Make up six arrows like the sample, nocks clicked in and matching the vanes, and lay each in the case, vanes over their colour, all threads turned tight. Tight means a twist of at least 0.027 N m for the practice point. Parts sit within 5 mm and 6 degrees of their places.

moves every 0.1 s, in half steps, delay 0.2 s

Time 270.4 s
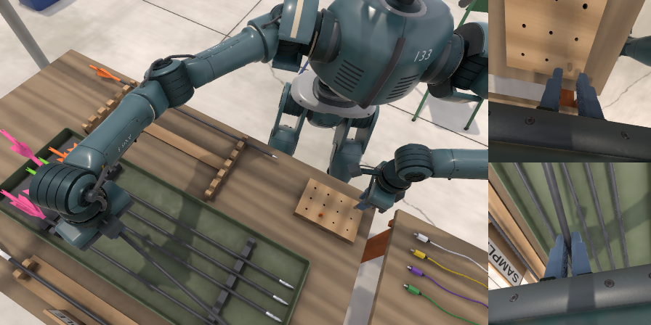C560 R448643291500600501556499583007e471604361 L595662320500600500546500589020e664578311

R501586496498496500500
R500572500
R500550502500500500500
R500528500
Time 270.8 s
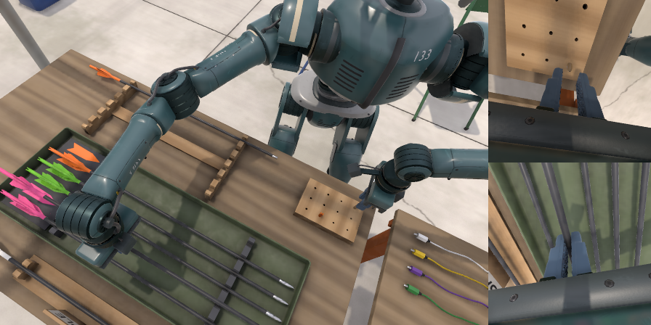C560 R448660288500600500547500588007e474610358 L595661320500600500547500589020e664578310

R500512500
R500504500
hold
hold
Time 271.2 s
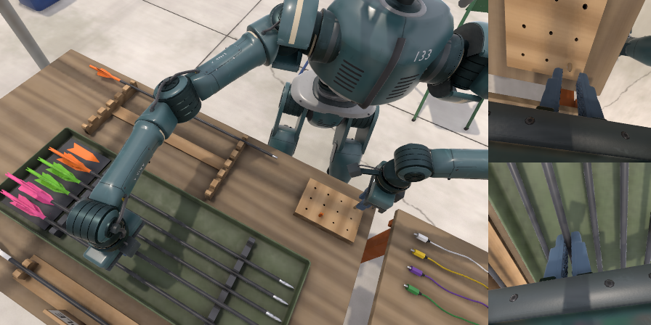C560 R448666288500600500547500588007e474613359 L595661320500600500547500588020e664578310

R500504500
R500510498500500498500
R498518498
R498524498
R498524500
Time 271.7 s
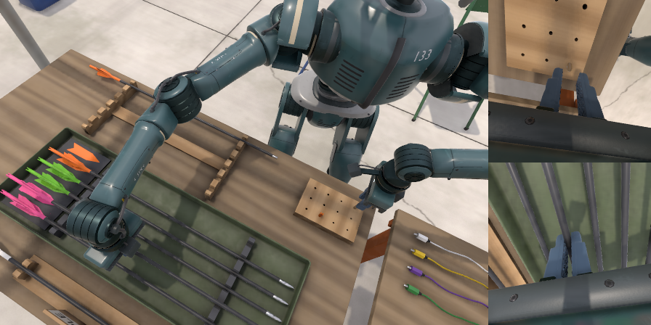C560 R448667288500600500547500588007e475613358 L595661320500600500547500588020e664578310

R498520500
R500514500
R500508500
R500504500
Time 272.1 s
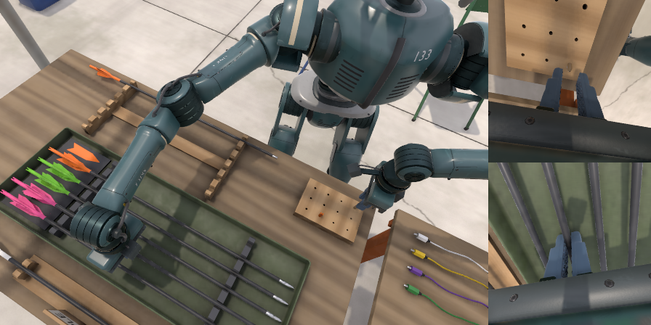C560 R448672288501600500547500588007e476615357 L595661320500600500547500588020e664578310

hold
hold
hold
R500500500500500500515
hold
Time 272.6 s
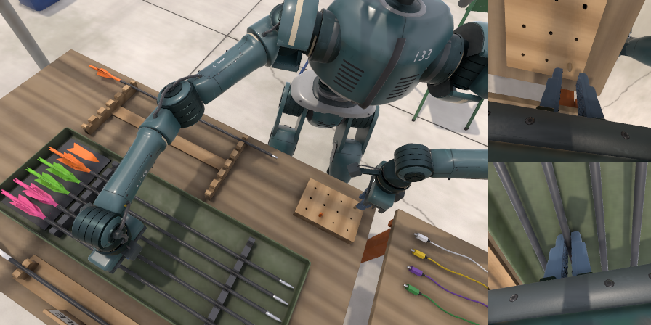C560 R448673288501600500547500588007e476615357 L595661320500600500547500588020e664578310

hold
hold
R500494500
R500482500
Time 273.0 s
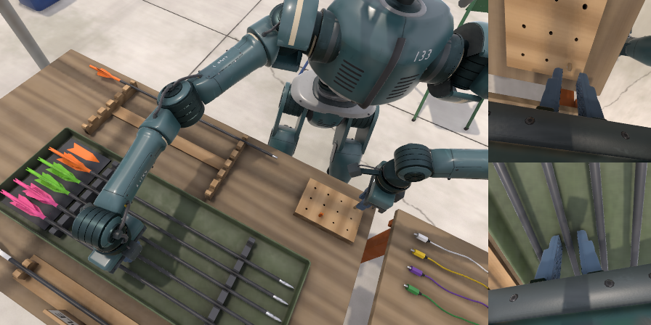C560 R448673288501600500547500588022e476615357 L595661320500600500547500588020e664578310

R500464502
R501444508
R502444526
R506460554
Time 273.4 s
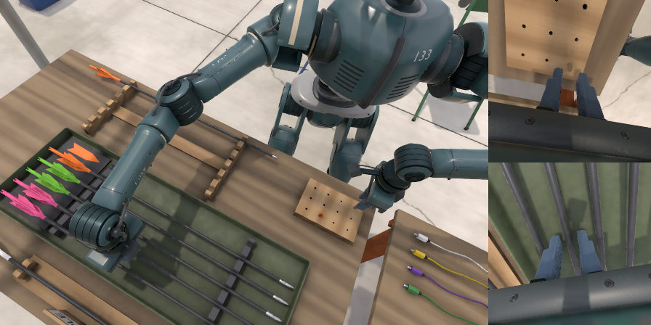C560 R448669288501600500547500588022e475614358 L595661320500600500547500588020e664578310

R511478583
R514492605
R515500615
R516502619
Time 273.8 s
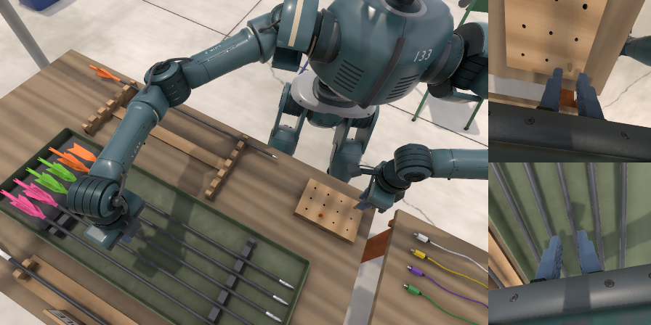C560 R449660299500600499547501588022e466613372 L595661320500600500547500588020e664578310

R516502617
R516502617
R516502617
R515502615
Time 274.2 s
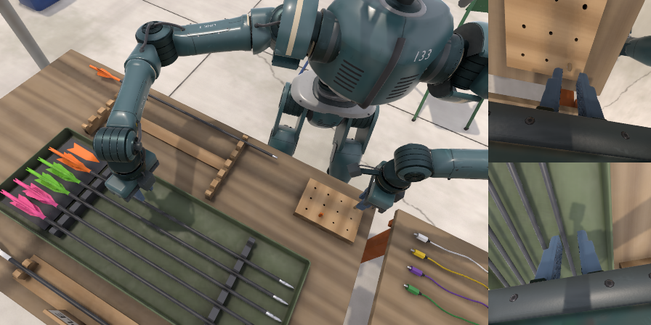C560 R452660325500600499547501588022e458606400 L595661320500600500547500588020e664578310

R516502617
R516502617
R515502615
R515500615
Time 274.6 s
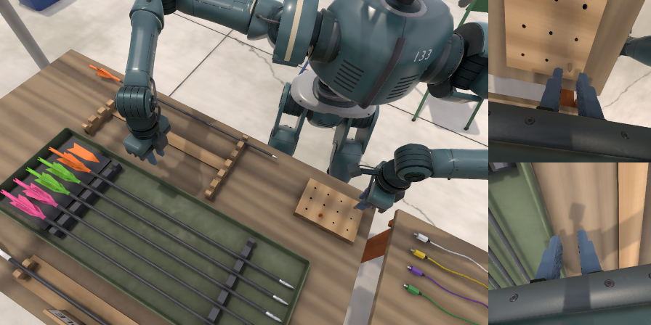C560 R456660351500600499547501588022e461586424 L595661320500600500547500588020e664578310

R515500615e559438572
R515502613e563450569
R514508605e561460555
R512514591e553470543
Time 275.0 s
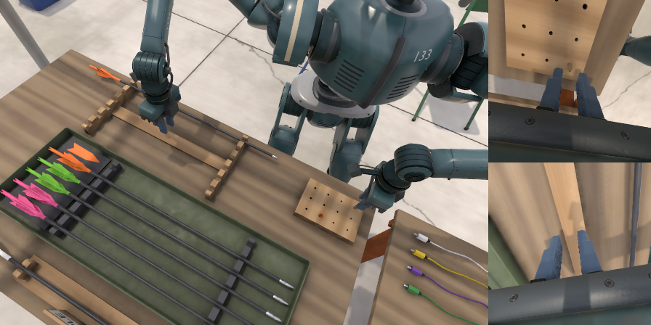C560 R459660377500600499547500588022e473568441 L595661320500600500547500588020e664578310

R508516568e537482529
R505516544502500502500e519494515
R503512522e507496507
R501504508e502498502
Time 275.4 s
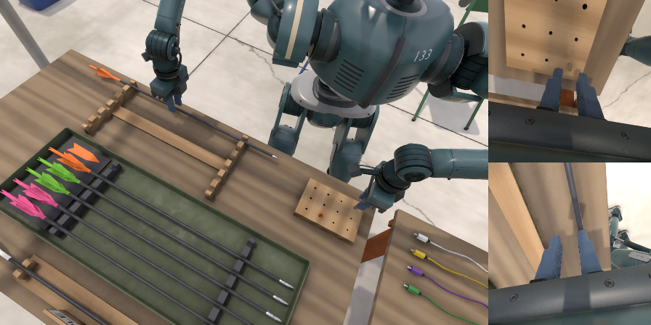C560 R462663397501600499547500588022e484561451 L595661320500600500547500588020e664578310

Re500498500
hold
hold
R498506500 L500506502
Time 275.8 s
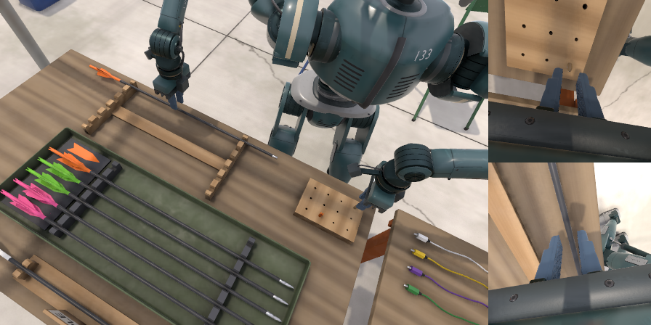C560 R462664400500600500547500588022e485561452 L595661320500600500547500588020e664578310

R498512500 L500512502
R500520500 L498520500
R500528500 L498526498
R500530500 L500528500
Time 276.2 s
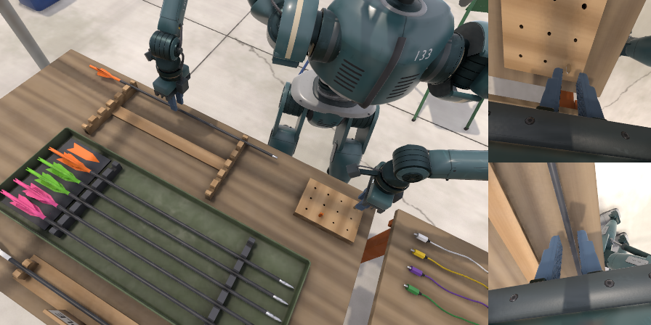C560 R462666400500600500547500588022e485561451 L595663320500600500547500588020e664579310

R500526500 L500526500
R500520500 L500520500
R500512500 L500512500
R500504500 L500506500
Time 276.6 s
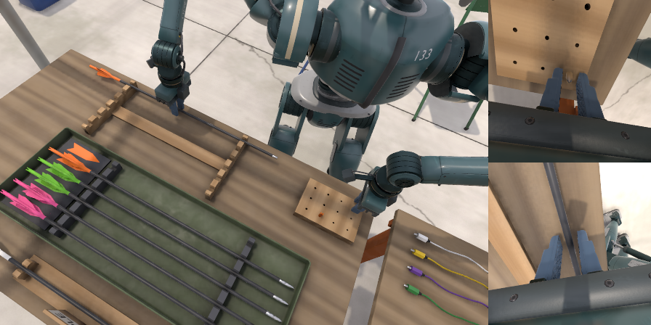C560 R462672400500600500547500588022e481564449 L595669320500600500547500588020e662582309

L500502500
hold
R500500500500500500478 L500500500500500500480
hold
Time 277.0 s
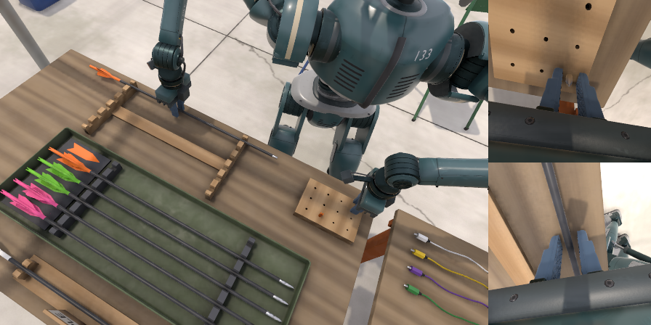C560 R462673400500600500547500588022e480564448 L595670320500600500547500588020e662584309

hold
hold
hold
hold
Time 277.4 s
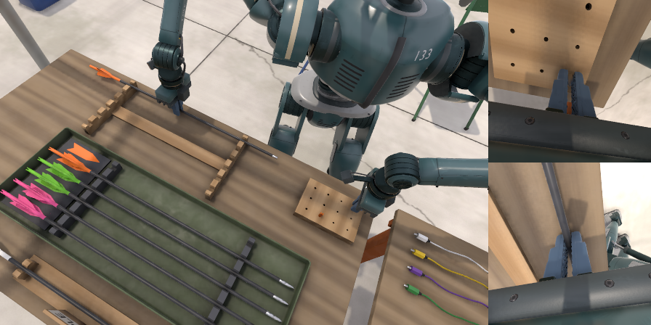C560 R462673400500600500547500588007e480564448 L595670320500600500547500588007e662584309

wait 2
R500492500 L500492500
R500480500 L500482500
R497462496 L500470500
R495450493 L496460501500498502500
R483442478 L484456498505486509500
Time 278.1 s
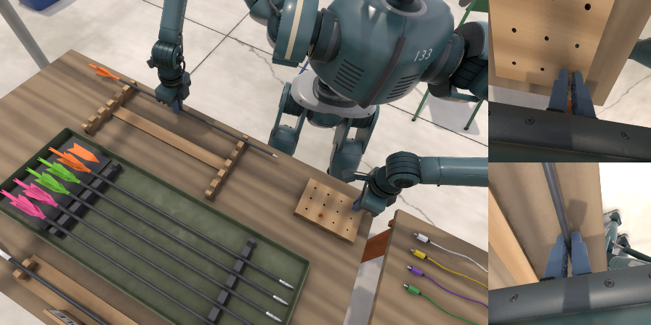C560 R462671400500600500547500588007e481563449 L595669320500600500547500588007e662582309

R468440460 L467458497513474516500
R457438446 L449464496522462525500
R450436437 L435466496529452532500e509492505
R447436433 L428466493533448533500e492448511
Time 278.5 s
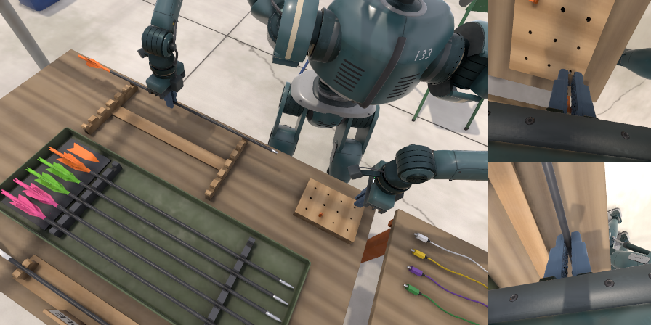C560 R458659395500600500547500588007e484561450 L591659320493600504537499593007e665580310

R445434431 L424462491540446534500e484442513
R445434431 L422460490545446532500e488478504
R447434431 L424460489549448529500e495506497
R447436433 L426460491555452528500e491516493
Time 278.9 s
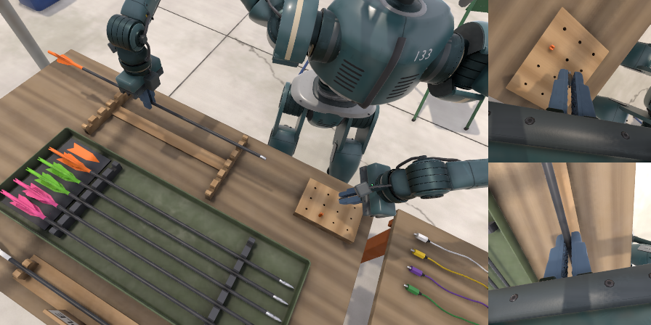C560 R447644380500600500547500588007e477564444 L575651319464591521501479598007e664573312

R448440439498500500500 L426458491559456525500e484522490
R461454453 L426458491562460523500e480528489
R475470469 L428456491564464521500e474534488
R487486484 L428454491568468520500e466538487
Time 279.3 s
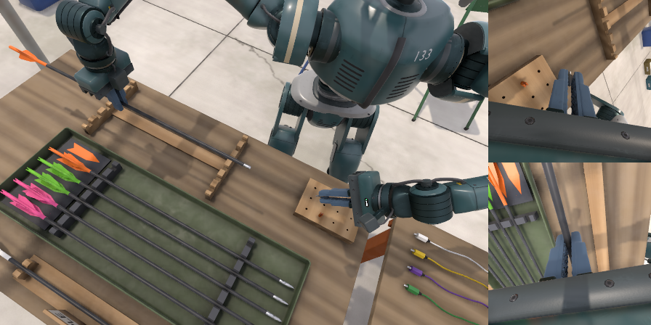C560 R435629366500600500547500588007e468569433 L558643316437569535476440576007e661575311

L428454491570472520500e460538488
L430454490571478517500e458542490
L431454488573484517500e452556491
L434460492565488514500e453554495
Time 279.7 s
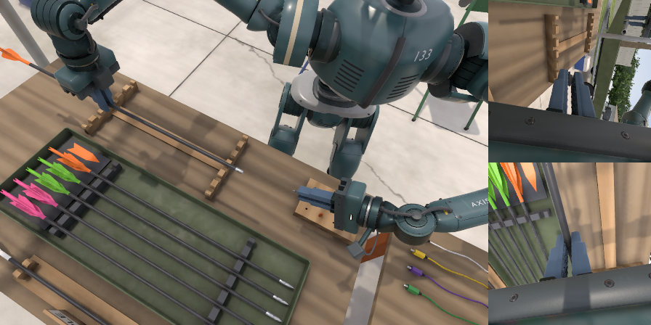C560 R432625361500600500547500588007e466572428 L542633314419537544474408529007e654583308

L437466499552492512500e449538500
L443478511535496507500e452522503
L450490518517498504500
L462496516
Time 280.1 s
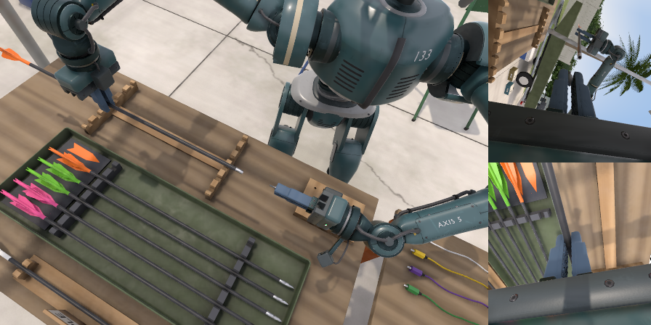C560 R432625361500600500547500588007e466572428 L527624312412505547484403480007e643593307

L477498510500500500500
L489502506
L496502503
hold
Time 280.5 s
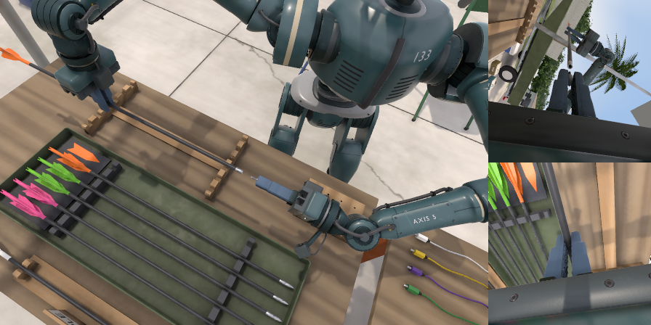C560 R432625361500600500547500588007e466572428 L519622315411500546485405472007e635595308

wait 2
L498498502
L494498503
L493498505
L492500503
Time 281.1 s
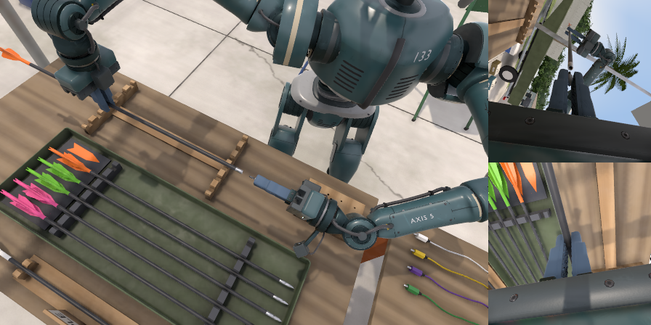C560 R432625361500600500547500588007e466572428 L518623316411500546485405473007e635595308

L492500503
L493498505
L491498505
L491500505
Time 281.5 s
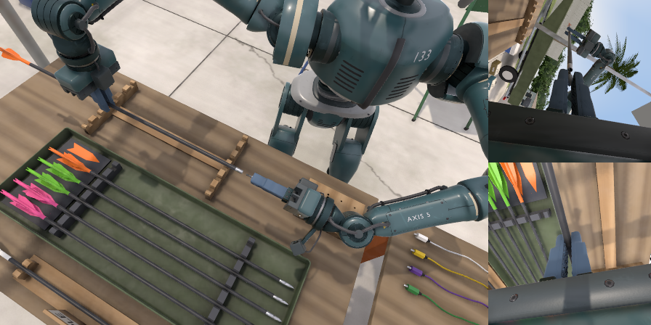C560 R432625361500600500547500588007e466572428 L516622316411500547485405473007e633595308

L491500505
L491500505
L492500503
L492500503
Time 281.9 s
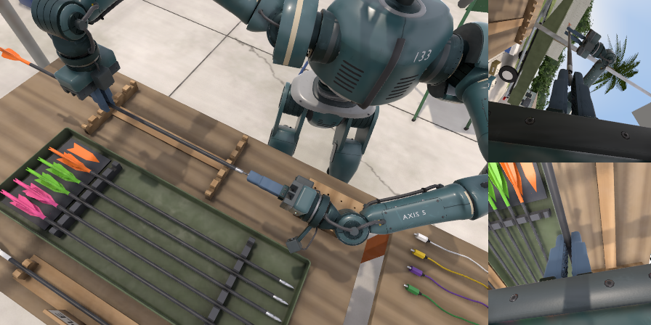C560 R432625361500600500547500588007e466572428 L514622318411500547485405473007e632595308

L492500503
L494500503
L496500503
hold
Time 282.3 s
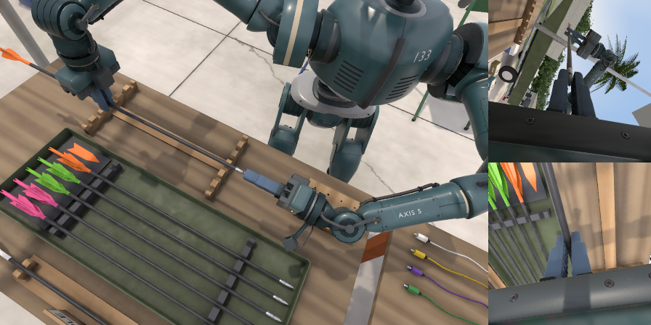C560 R432625361500600500547500588007e466572428 L512622318411500547485405473007e630596309

hold
L500500502457500525500
L500500502412500548500
L498500500399500556500
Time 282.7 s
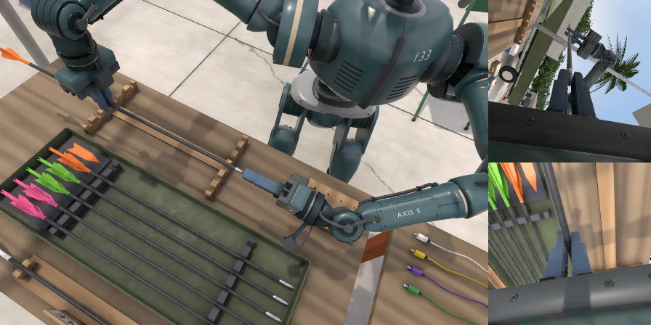C560 R432625361500600500547500588007e466572428 L512622319412500547488403477007e630596309

L498500500399500556500
L498500500399500554500
L500500500397500556500
L500500500397500556500
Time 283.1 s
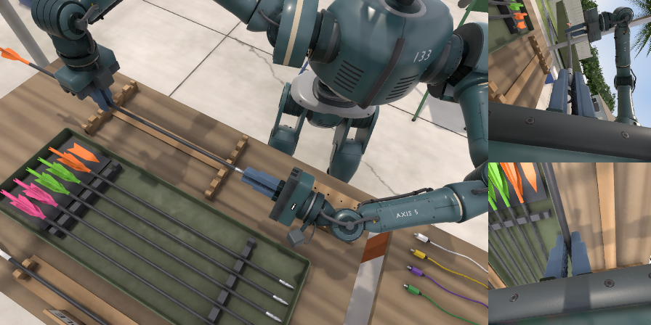C560 R432625361500600500547500588007e466572428 L512622319412500547527418551007e632603309

L498500500397498556500
L498500502399500556500
L500500502399500554500
L498500500397500554500
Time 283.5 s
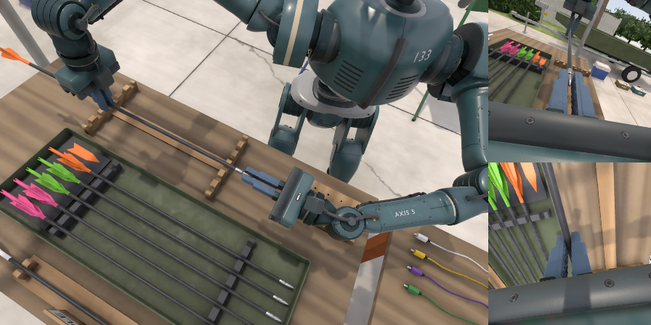C560 R432625361500600500547500588007e466572428 L512622319412500547547495588007e633611309

L498500500397500556500
L498500500399500556500
L498500500399498556500
L498500502399498556500
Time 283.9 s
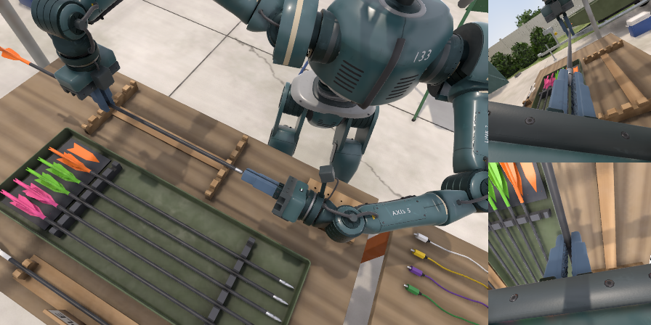C560 R432625361500600500547500588007e466572428 L512622319412500547531575558007e634619311

L500500502397500556500
L498498500397500556500
L498500500399500554500
L498500500399498556500e492524515
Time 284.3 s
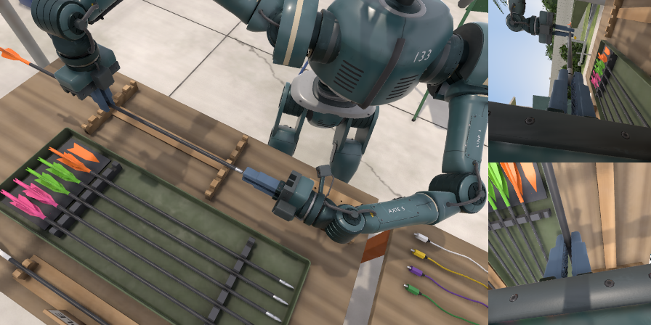C560 R432625361500600500547500588007e466572428 L512622319412500547492598485007e633627314

L498500502399500556500
L498498502397500556500
L498500500397500556500
L498500500397500556500
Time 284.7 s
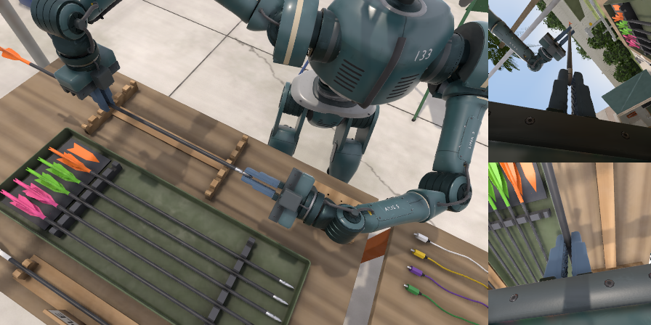C560 R432625361500600500547500588007e466572428 L512622319411500547459548423007e631632318

L500500502397500556500
L500500502397500556500
L498500500397498556500
L498500500399498554500
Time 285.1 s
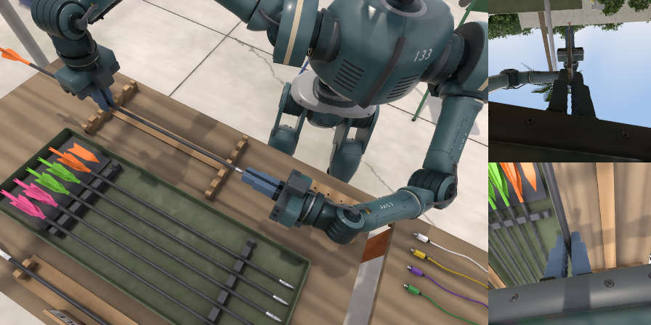C560 R432625361500600500547500588007e466572428 L512622319412500547457461418007e628638322

L498500500397500554500
L498500500397500556500
L498500500403500553510
L498500500440500531508
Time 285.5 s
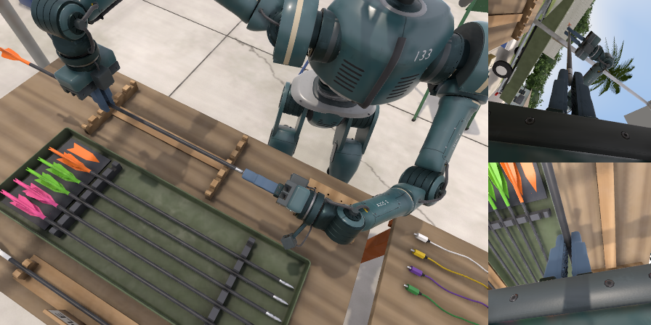C560 R432625361500600500547500588007e466572428 L512622319412500547487404475007e626641325

L500498502481500511500
hold
hold
hold
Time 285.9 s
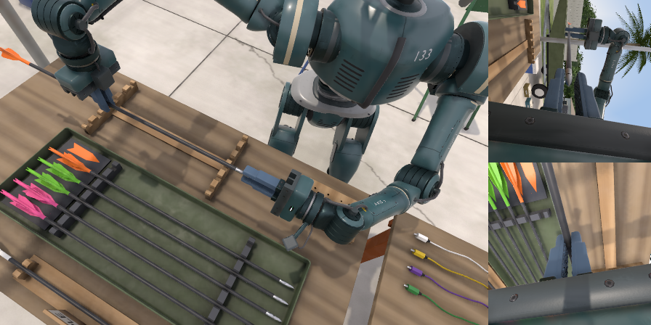C560 R432625361500600500547500588007e466572428 L512622319412500547506401512015e624643327

L500500500543500475500
L500500500588500452500
L500500500601500446500
L500502498603500446500
L500500498603500444500
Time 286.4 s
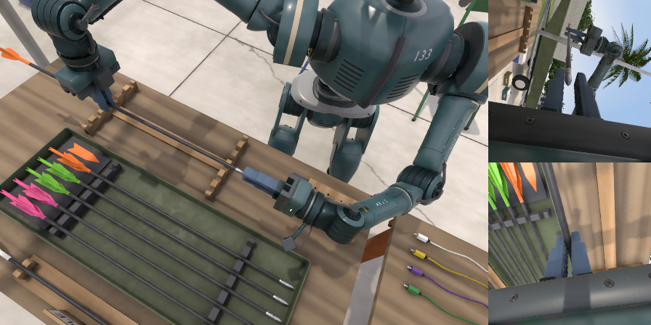C560 R432625361500600500547500588007e466572428 L512622319412500547489403478015e625642326

L500500500603500444500
L500500502603500446500
L502500500603500446500e515478479
L500500500603500444500
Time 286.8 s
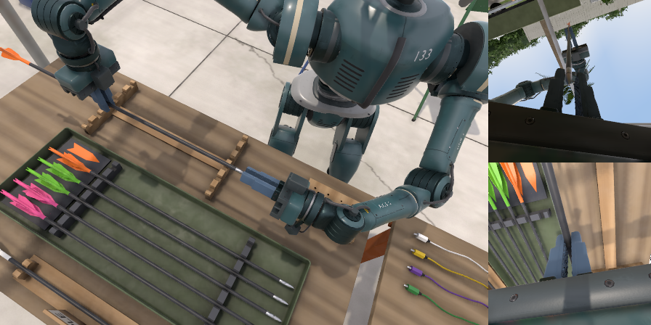C560 R432625361500600500547500588007e466572428 L512622319412500547458459420015e627639323

L500500500603500444500
L500500500603500446500
L502500500603500444500
L502500500603500444500
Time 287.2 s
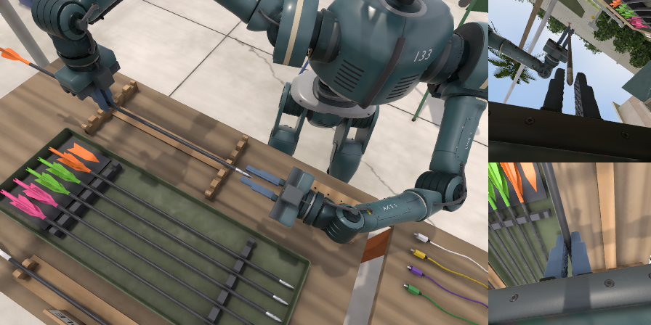C560 R432625361500600500547500588007e466572428 L512622319411500546459545421015e630634318

L500500500603500446500
L500500500605500446500
L500500498603500446500
L500500500601502444500
